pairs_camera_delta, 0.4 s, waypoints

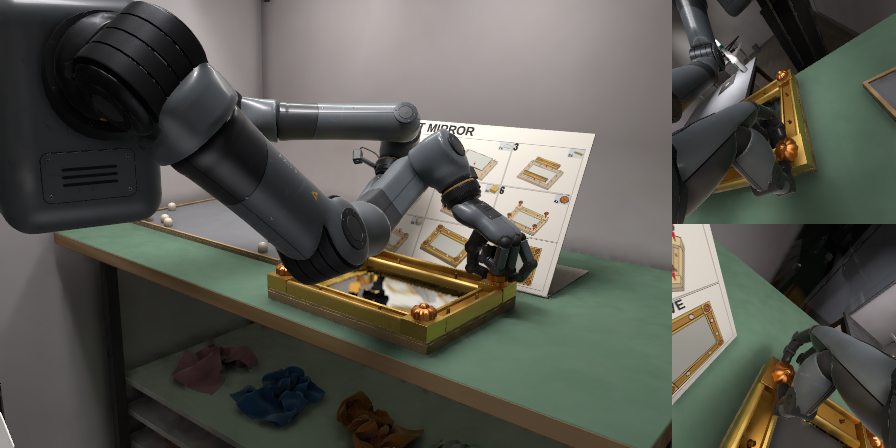R 258 92 1052, 1 97 25, 74 16 -66, 15, tips 15 25 107, 26 68 108, 6 45 64, -14 43 56. L 61 42 1231, -2 97 23, 43 -20 88, 17, tips 15 -23 108, 26 -68 109, 6 -45 63, -13 -42 57. Base. Camera 393, 1 -97 -25

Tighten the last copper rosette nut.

R: position x=+0 y=-1 z=-1 rotation rx=-0.1 ry=+0.4 rz=+0.0 grip=-15 thumb thumb_x=+4 thumb_y=+16 thumb_z=-5 index index_x=-1 index_y=-13 index_z=-6 middle middle_x=+0 middle_y=+0 middle_z=+0 ring ring_x=+0 ring_y=+0 ring_z=+0 | L: position x=+0 y=-1 z=-1 rotation rx=+0.1 ry=+0.2 rz=+0.0 grip=-16 thumb thumb_x=+5 thumb_y=-18 thumb_z=-7 index index_x=-1 index_y=+15 index_z=-7 middle middle_x=+0 middle_y=+0 middle_z=+0 ring ring_x=+0 ring_y=-1 ring_z=-1 | base forward=+0 left=+0 turn_left=+0.0
